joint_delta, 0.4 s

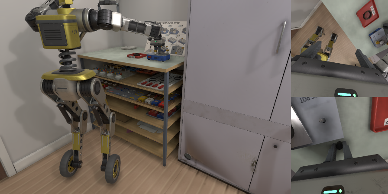R joints 64 56 -59 65 -106 91 31, 504 -458 870, 0 0 -100, 45 89 0, 21. L joints 125 -13 -83 68 -57 100 -83, 321 -142 1166, 0 0 -100, 20 -98 0, 110. Torso joints 395. Base. Camera -974 -631 1156, 90 17 -41, 18 -98 -3

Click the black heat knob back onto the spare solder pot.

R567512514523506584510479 B500500500
